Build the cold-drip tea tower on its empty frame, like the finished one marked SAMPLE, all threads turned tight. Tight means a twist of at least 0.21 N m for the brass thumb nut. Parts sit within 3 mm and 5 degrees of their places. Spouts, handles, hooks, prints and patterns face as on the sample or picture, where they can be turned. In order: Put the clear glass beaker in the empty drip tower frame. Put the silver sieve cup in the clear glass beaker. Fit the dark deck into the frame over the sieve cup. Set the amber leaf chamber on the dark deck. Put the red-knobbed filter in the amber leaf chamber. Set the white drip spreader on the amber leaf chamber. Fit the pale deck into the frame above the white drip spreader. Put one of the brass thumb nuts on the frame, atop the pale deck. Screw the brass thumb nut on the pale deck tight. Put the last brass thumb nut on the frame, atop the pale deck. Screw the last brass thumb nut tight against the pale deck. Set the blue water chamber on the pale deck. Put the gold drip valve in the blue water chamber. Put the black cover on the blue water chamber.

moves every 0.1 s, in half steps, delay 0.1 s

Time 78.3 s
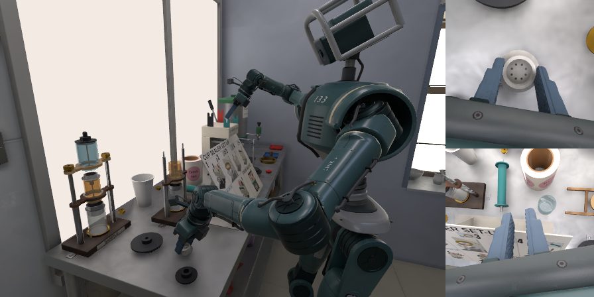C514 R501537537443582504508500600016e587513581 L468623416465591524555500583039e531556344

L498470500
L497444504500502500500
L497424508500504500500e489466491
L497404521500506500500e480460499
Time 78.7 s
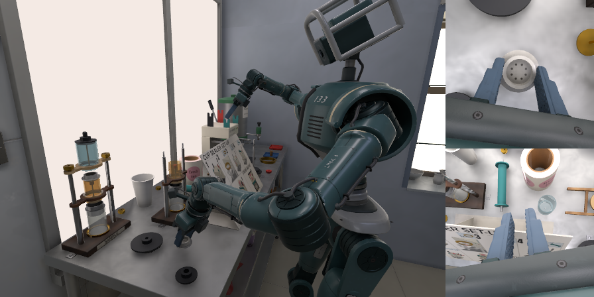C514 R501537537443582504508500600016e587513581 L468615416465590524556500583039e531554343

L494398531500508500500e473460510
L489394542500512500500
L488396548500512500500
L487400552500512500500
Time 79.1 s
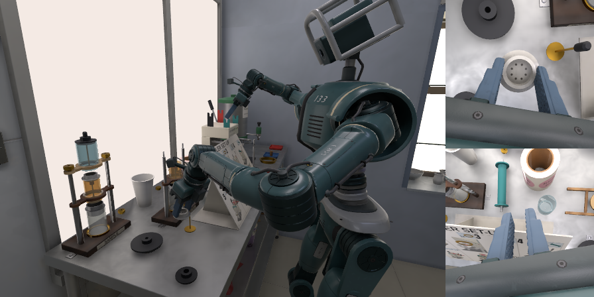C514 R501537537443582504508500600016e587513581 L466594423466590526562500579039e526545344

L485402558500512500500
L486406562500512500500
L485408567500512500500
L483412569502514500500
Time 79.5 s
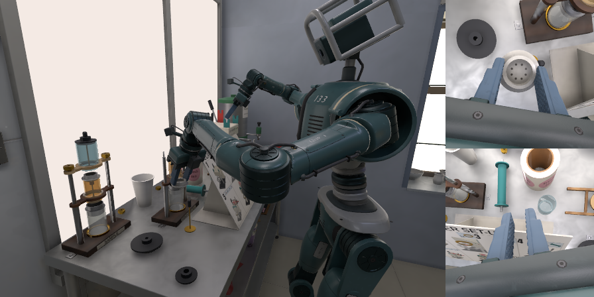C514 R501537537443582504508500600016e587513581 L463573435469591529568500573039e517538353

L481414573502514500500
L480420577500512500500
L481426583500512500500
L479438587500512500500
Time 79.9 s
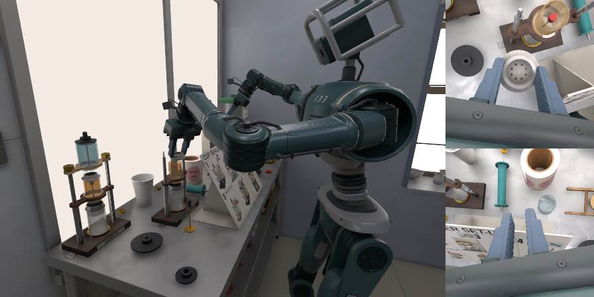C514 R501537537443582505508500600016e587513581 L459556451472591531575500566039e510529368

L478454590500510502500
L480490575500508502500
L485526558
L490562534502504500500
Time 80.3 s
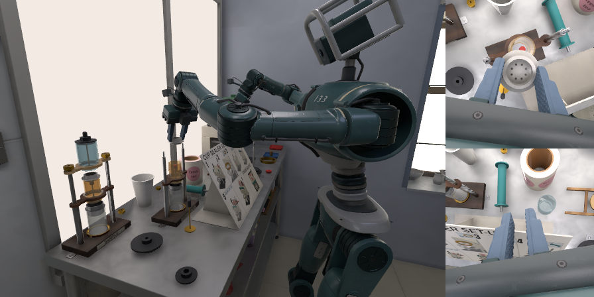C514 R501537537443582504508500600016e587513581 L455551469474591533579500561039e506522389

L494580515
L496568503
L500544500
L502520500
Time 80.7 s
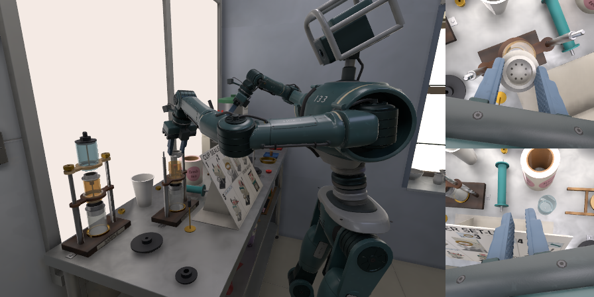C514 R501537537443582504508500600016e587513581 L454563471475590534580500560039e506528390

hold
hold
L493502509498500500500
L486504520
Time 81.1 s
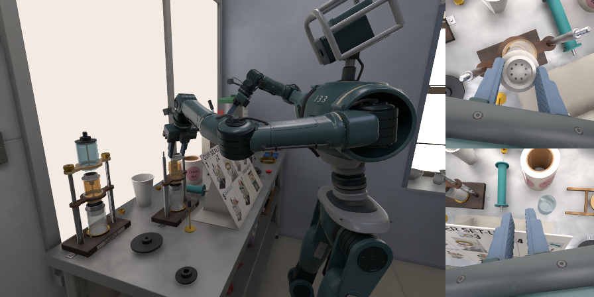C514 R501537537443582504508500600016e587513581 L454565471475591534580500560039e507530389

L485510524
L488516520
L493518511
L498516502
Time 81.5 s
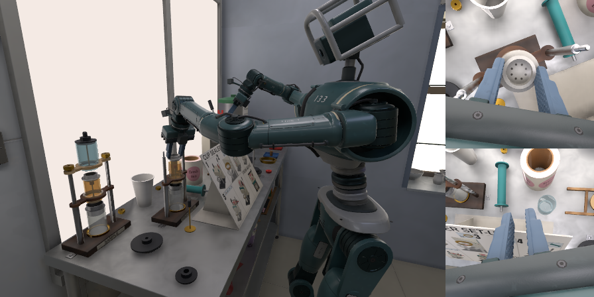C514 R501537537443582504508500600016e587513581 L451568476475591534580500560039e507530395

L500514500
L500514500
L500512500
L498510498
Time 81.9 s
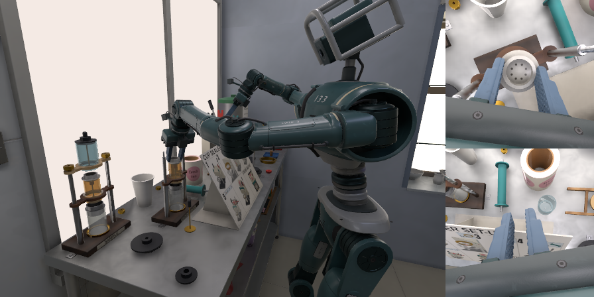C514 R501537537443582504508500600016e587513581 L451571476475591534580500560039e507532396

L498506498
hold
hold
R497508510 L500502500498500500510
R497518523 L500502500498500500509
